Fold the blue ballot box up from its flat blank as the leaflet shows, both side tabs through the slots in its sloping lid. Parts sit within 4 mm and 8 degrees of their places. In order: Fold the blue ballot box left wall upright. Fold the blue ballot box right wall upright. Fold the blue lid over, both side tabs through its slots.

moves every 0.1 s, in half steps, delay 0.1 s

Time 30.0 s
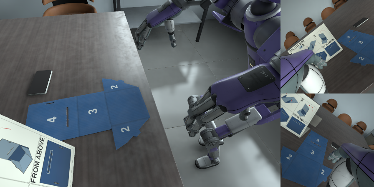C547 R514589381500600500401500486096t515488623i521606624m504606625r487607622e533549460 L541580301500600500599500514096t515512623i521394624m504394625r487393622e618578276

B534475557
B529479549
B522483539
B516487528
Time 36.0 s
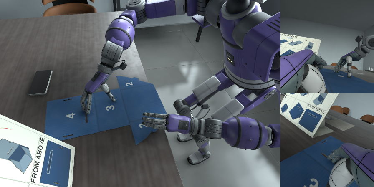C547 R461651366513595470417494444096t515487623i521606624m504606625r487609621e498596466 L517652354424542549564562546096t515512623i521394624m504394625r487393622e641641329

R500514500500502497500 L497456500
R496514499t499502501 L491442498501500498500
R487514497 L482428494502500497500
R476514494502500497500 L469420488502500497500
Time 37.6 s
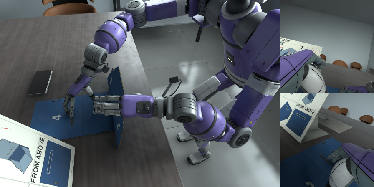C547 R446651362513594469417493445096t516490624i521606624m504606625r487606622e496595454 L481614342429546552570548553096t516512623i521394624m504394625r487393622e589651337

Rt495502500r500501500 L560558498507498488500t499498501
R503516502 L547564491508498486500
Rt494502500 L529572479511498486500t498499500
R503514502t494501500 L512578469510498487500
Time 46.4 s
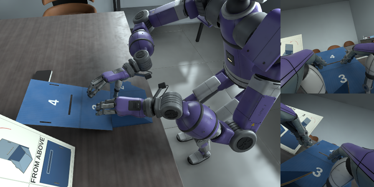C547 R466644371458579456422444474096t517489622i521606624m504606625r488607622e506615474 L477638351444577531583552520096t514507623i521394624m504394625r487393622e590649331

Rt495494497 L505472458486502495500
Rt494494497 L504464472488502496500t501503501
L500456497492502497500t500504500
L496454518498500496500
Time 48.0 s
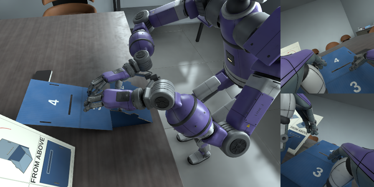C547 R466644371458579456422444474096t516490622i521606624m504606625r488607622e506615474 L471629346450585519587549509096t515512623i521394624m504394625r487393622e577640323

hold
hold
Rt492495497 L498502496
L499502492
hold
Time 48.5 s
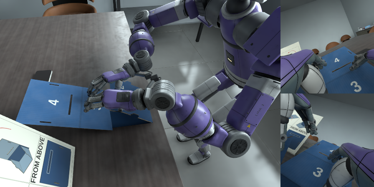C547 R466644371458579456421444474096t516490622i521606624m504606625r488607622e506615474 L471629346450585519587549509096t515512623i521394624m504394625r487393622e577640323

hold
R498512503502504501500 L498500509
R498512503502508501500 L498500516
R496510505500508503500 L495502519
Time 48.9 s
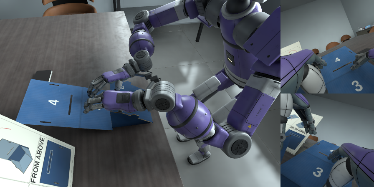C547 R466644371458579456421444475096t515490622i521606624m504606625r488607622e506615474 L471629345450585519587549509096t515512623i521394624m504394625r487393622e577640323

R494508505500506503500 L495502516
R492496504 L497502510
R493482502
R494466501500500503500 L499500502500502500500
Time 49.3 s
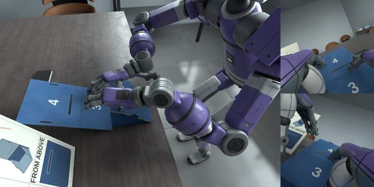C547 R465644371456579458420444479096t512487621i521606624m504606625r488607622e507616473 L471629348450585518587549509096t515512623i521394624m504394625r487393622e576641325

R498456503t503500502e489476504
R499456524496502499500t506501503e495474526 L500500500
R499454553490506497500t506502502e505476555
R503458584482508494500e522478583
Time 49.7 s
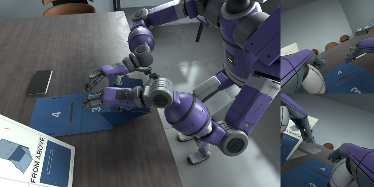C547 R464636373455579458420443480096t512486622i521606624m504606625r488607622e505612475 L470629349450585519587549508096t515512623i521394624m504394625r487393622e576641325

R507464599478508493500t501501500e535476601 L500500503
R510474611475510490500e551472613 L500500503499500502500
R514486612473510486500e564468610 L498502506496500502500
R523504607469508484500e573466605 L497504508492500504500
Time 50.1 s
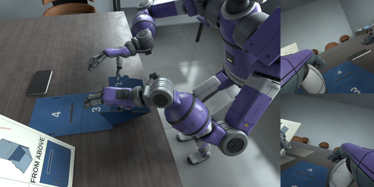C547 R466628393456574449416446493096t515488623i521606624m504606625r488607622e512606495 L470629349450585519587549508096t515512623i521394624m504394625r487393622e576641325

R531520600467508484500e577462596 L496506512488500503500
R535534588468508485500 L495508514485502503500
R534540577468506485500 L492510514484502505500
R522546550471506485500 L493512515482502506500
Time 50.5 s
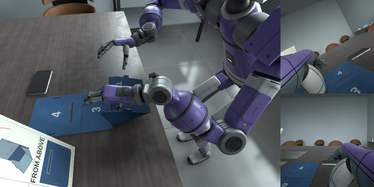C547 R472630413460565436411456510096t515488623i521606624m504606625r488607622e528599515 L469630351448585512585552504096t515512623i521394624m504394625r487393622e576642326

R508548522475504486500 L494512518481502508500
R499552502479504488500 L492512517482502506500
R493554492482504491500 L492510514485500506500
R494542488488502493500 L495506509489500504500
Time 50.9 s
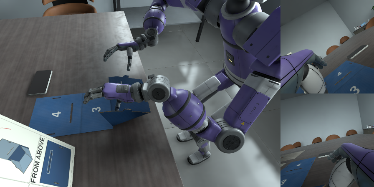C547 R475640420464556425408467520096t515488623i521606624m504606625r488607622e534599518 L468632354444583502583556495096t515512623i521394624m504394625r487393622e576643328

R496530489492500494500 L498506506493500502500
R498512493
hold
R500500500
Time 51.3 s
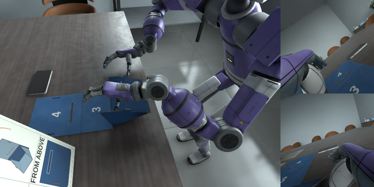C547 R474647417465552422407472523096t515488623i521606624m504606625r488607622e533604516 L467633355442582497582557492096t515512623i521394624m504394625r487393622e576644330

hold
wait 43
R497502488 L502514504
R494504472 L502530507
R491504463500498500500 L501538508500498500500
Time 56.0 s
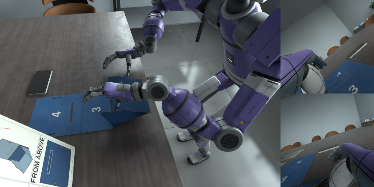C547 R473647416465552422407472523096t515488623i521606624m504606625r488607622e532605515 L467635356442582498582557492096t515512623i521394624m504394625r487393622e576644330

R491504465e480518477 L501532506
R494504478 L504524505
R497502488 L503516502
L502512501
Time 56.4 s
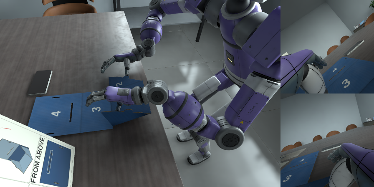C547 R472648410466552422407472522096t514488623i521606624m504606625r488607622e529609511 L468641357442582497581558493096t514512623i521394624m504394625r487393622e579646332

L502512501t501501500
Rt502500500 L501516498
L501520498t502501500
R500496497t503500500 L498522499t502502500
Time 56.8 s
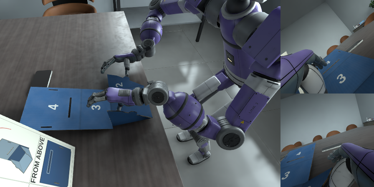C547 R472648409466552422407472522096t513488622i521606624m504606625r488607622e528609510 L468643357442582497582557493096t514511623i521394624m504394625r487393622e580647333

R498488493503498500500 L498520499t502503499
R497478488506498502500t504500500 L498518499t503503499
R495470481512498504500 Lt503504499
R495464471514498505500t504501500 Lt504505499
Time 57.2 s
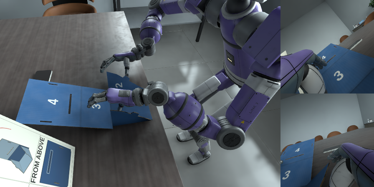C547 R472645408466554423407470520096t514488622i521606624m504606625r488607622e528609510 L468643357443582497582557493096t514510623i521394624m504394625r487393622e581647333

R495460461517498508500t504502501
R498460448520498510500t504503501 Lt504506498
R498464438524496511500t505504501e453510446 Lt505507498
R500478432526496512500e451512436 Lt505508498
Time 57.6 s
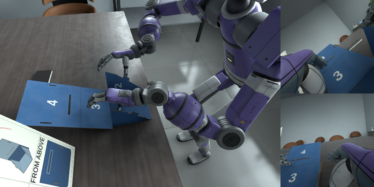C547 R471637399464561430409462514096t513488622i521606624m504606625r488607622e522610505 L468644357443582497582557493096t514509624i521394624m504394625r487393622e580647333

R501494430526496512500t506503501 Lt505509497
R503506434524496511500
R504512440523496510500 Lt505509497
R505522448521494509500 Lt505510497
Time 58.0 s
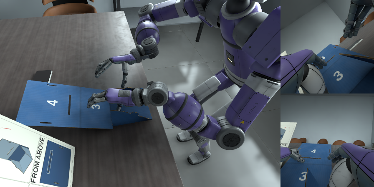C547 R471636386460570441412452502096t517491623i521606624m504606625r488607622e513613491 L468644357443582497582557493096t514509624i521394624m504394625r487393622e580647333

R506532457519494508500e484512452 L501512498
R503532470514496505500t501500500e489508466 L504494498504500501500t505511496
R500524480508496503500 L511472496507500501500
R500516490504498501500 L524446496510504500500t503508497
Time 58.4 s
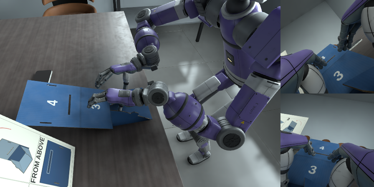C547 R472642378459575448415448493096t519492623i521606624m504606625r488607622e509615481 L469643357444583498582556493096t518517621i521394624m504394625r487393622e580647332

Rt499500500 L536432495511508496500t498496502
Rt498500500 L561434494511516489500t496493503
R500502500 L584446497511522483500
Rt497500500 L591468497506524479500
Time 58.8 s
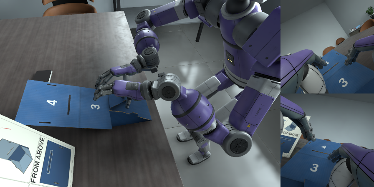C547 R472643378459576449415449492096t519493623i521606624m504606625r488607622e509616480 L479630356448585509585553491096t516515622i521394624m504394625r487393622e581643325

Rt497499500 L590490499498526476500
Rt496499499 L581508500491528475500t500499500
L577518499488530476500
L572522498486532476500
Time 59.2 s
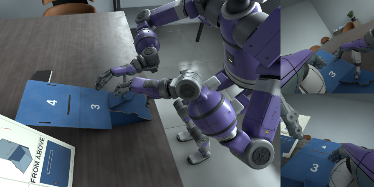C547 R472643377459576449415449492096t517493623i521606624m504606625r488607622e509616480 L498628356464592515588538474096t516512623i521394624m504394625r487393622e588636312

Rt496499500 L567524499486530479500
L552522498488524483500
R500502500 L535518497491518485500
L517510498
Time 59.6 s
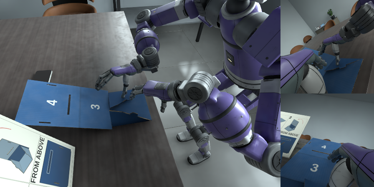C547 R472643378459576449415449492096t516493624i521606624m504606625r488607622e509616480 L511633356480597511586523454096t516512623i521394624m504394625r487393622e594630304

hold
Rt496499499
L500500500
L500500500500502500500
hold
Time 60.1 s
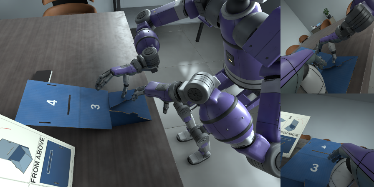C547 R473643378459576449415449492096t515494623i521606624m504606625r488607622e509616480 L512634356482598511585521452096t516512623i521394624m504394625r487393622e595629303

hold
hold
Rt498499500 Lt515491503i501493497m500497500
Lt546462497i502480490m500484497r499492498
Lt558432480i504471482m500471491r498479491
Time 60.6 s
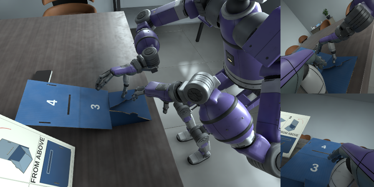C547 R473643378459576449415449492096t515494623i521606624m504606625r488607622e509616480 L512634356482598511584521451096t519510624i521393624m504393625r487393622e595629303

Lt537414460i505470476m500463482r497474486
Lt496421455m500471481r496474481
Lt479450470
Rt499498499 Lt484479486m501494493r498491491
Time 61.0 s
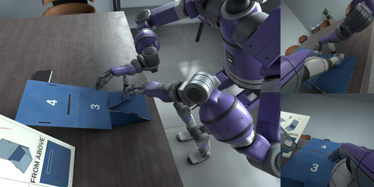C547 R473643378459576449415449492096t515494624i521606624m504606625r488607622e509616480 L512634356482598511584521451047t576419588i526361603m504353608r484365607e595629303

Rt499499500 Lt490493497r499496496
Rt499498500
Lr500499499
hold
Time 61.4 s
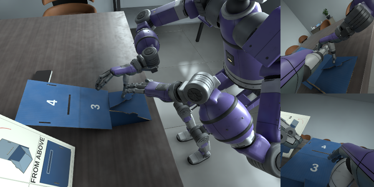C547 R472643378459576449415449492096t516494624i521606624m504606625r488607622e509616480 L512634356482598511584521451028t557397574i526360601m505347602r482355598e595629303

Lt501500500
hold
Rt499498499
Lt499500500
Lt498499500
hold
Rt499499500 Lt500499500
Lt500500499
Lt501500500
Li500497496
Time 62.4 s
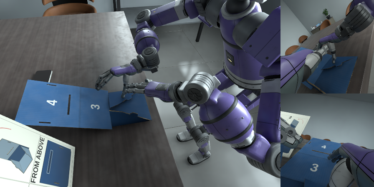C547 R472643378459576449415449492096t516494624i521606624m504606625r488607622e509616480 L512634356482598511584521451028t557397574i526360601m505347602r482355597e595629303

hold
Rt499498499 Lt499500500
Lt499500500
hold
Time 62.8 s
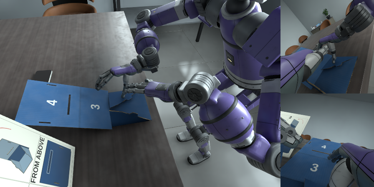C547 R472643378459576449415449492096t516494623i521606624m504606625r488607622e509616480 L512634356482598511584521451028t556396574i526360601m505347602r482355597e595629303

hold
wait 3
L510522503497504498500
L521544506496508495500
L527560508495512494500
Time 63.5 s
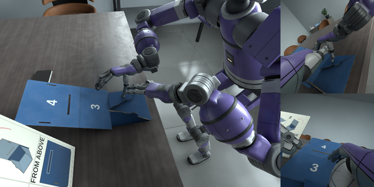C547 R472643378459576449415449492096t516493623i521606624m504606625r488607622e509616480 L514637356483598510584519449028t556396574i526360601m505347601r482355597e596629303

L528566509493514492500
L528570509495512491500
L527570508496512492500
R497498500502500501500 L518558506498508496500
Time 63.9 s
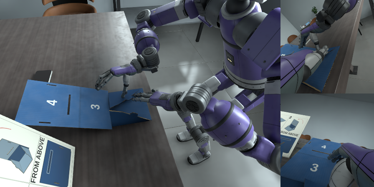C547 R472643378459576449415449492096t516494623i521606624m504606625r488607622e509616480 L520651358490599507580512441028t556396574i526360601m505347601r482355597e603631304

R495490504 L510548503497504498500
R491474508503498502500 L504540501498502499500
R488462516508496503500 L502532501
R487466523510496503500 L500524500
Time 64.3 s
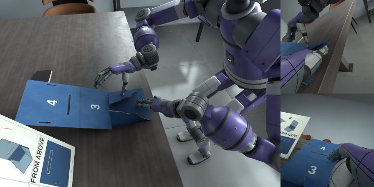C547 R471639379459576450415448490096t515492623i521606624m504606625r488607622e509615481 L522660358491599507578511438029t556396574i526359600m505346601r482355597e607632305

R489474530513496500500 L501522498i501498497m500501502
R489474537514498501500e497460530 Li501499498m500501502
R489466537514498501500t500497501 Li501499498m499503504
R495456514510498497500t500496500 Lm499504505
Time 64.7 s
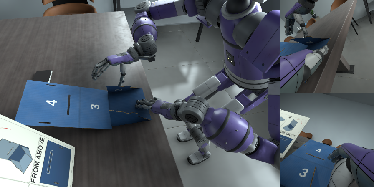C547 R469633386459580457416448483096t515492623i521606624m504606625r488607622e508608486 L522662358489599508577514438032t556396574i526356597m505343598r482354596e609632306

R501452486 L500510500i501500498m499505506
R504462465501500498500 Li501500498
R501482460501500498500t500499500 Li501500498m499506506
R488504463 Li501500498m499506507
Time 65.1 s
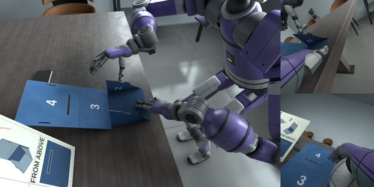C547 R469625383461582459415450481096t515488623i521606624m504606625r488607622e505602484 L522662359488599509577514438031t556396574i526356597m504344599r482354596e610632306

R477516472503500500500e489502469 Li501500497m499506507
R473520486509500502500e490496480 Li501499496
R474518500512500504500e495492491 Lm500508509r500502501
R483510512509500502500
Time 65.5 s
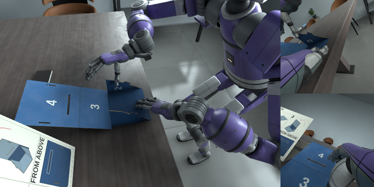C547 R465628378461584463416451479096t515488623i521606624m504606625r488607622e502603478 L522663359488599508577514438032t556396574i527356594m504344598r482354596e610633306

R492504517 Li500499500m500509510r500502502
R496502518 Li500499501m499510510r500502503
R497502513 Li500500502m499510511
R497500508 Li499503504
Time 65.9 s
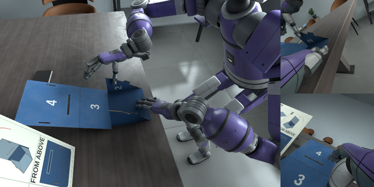C547 R463629382460585465416451477096t515488623i521606624m504606625r488607622e503602480 L522662359488599508577514438032t556396574i527354593m504344599r482355597e610633306

R498500503
Lm500511512
Lm500511512r500502502
Li500501502m500512512
R499502504 Lm500512512
R498502506
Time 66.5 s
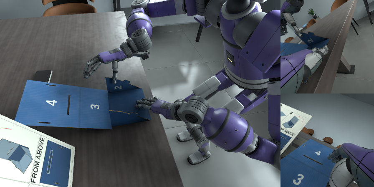C547 R463629382460585465416451477096t515488623i521606624m504606625r488607622e503602481 L522662359488599508577515438031t556396574i527356596m504345600r482356598e610633306

R498500506 Lm500512512
R500498500 Li500500499
R505484494 Li500501500r501501502
R507470491 Lm500513513
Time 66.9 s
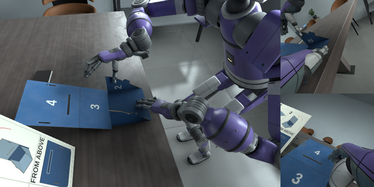C547 R463629383460585465416451477096t515488623i521606624m504606625r488607622e504601482 L522662359488599509577515438030t556396574i527357597m504346601r482356598e610633306

R503464502496500499500 Li500501501
R496466522491500498500 Li500501502r500501500
R486474545482504496500e519486553
R474486563474506495500e533490571 Lr500501501
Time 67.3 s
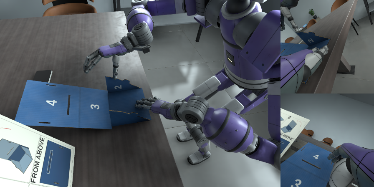C547 R464622384461584462415451479096t515488623i521606624m504606625r488607622e504599484 L522662359488599509577515438030t556396574i527357597m505346601r483356598e610633306

R452504574468508495500e546500581 Li500500501m500514514r500501502
R434516578465508496500e551506575
R421526573464510495500e544510554 Li500499499r500501501
R415532563462510493500e533516533 Li501500500r500500499
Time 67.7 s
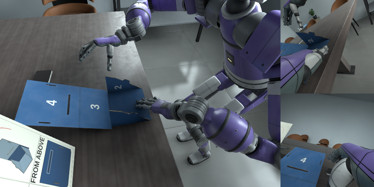C547 R455621398461575447413451494096t515488623i521606624m504606625r488607622e512598499 L522662359488599509577515438030t556396574i527357597m504346601r482356599e610633306

R420538541463510492500e515528507
R423546521463512489500e502542484 Li500501500m499514514
R431554497464512487500e494554462 Li499502502
R438562479467512487500 Li499501500
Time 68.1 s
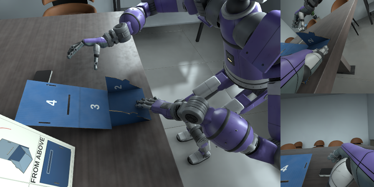C547 R438628407461561431410458513096t515488623i521606624m504606625r488607622e516604501 L522662359488599509577515438030t556396574i527356597m504346601r482356597e610633306

R443564466470510487500 Li500500499m500514513r500499500
R446560455474510488500 Li500499499m500513513
R449544448483508492500 Lm500514513
R454530442492504497500 Lm500515513
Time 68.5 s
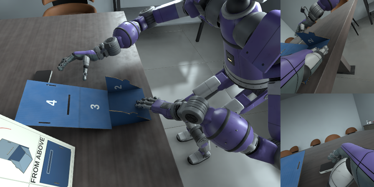C547 R425640401461549422408471528096t515488623i521606624m504606625r488607622e514617488 L522662359488599509577515438030t556396574i527357596m504346601r482354597e610633306

R456520430e474514414
R461514424500502500500e473506411 Lm500515514
R470506431e480502421 Lm500516515r500500499
R481502447e488500440
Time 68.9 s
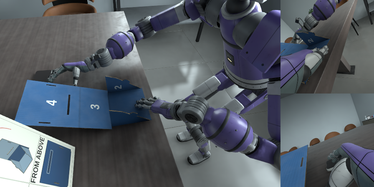C547 R416646388461546420408474530096t515488623i521606624m504606625r488607622e509621471 L522662359488599509577515438030t556396574i527356596m504346601r482355597e610633306

R491500473e495498468 Lr500501500
hold
R498500499 Lm500517516
Lr500499500
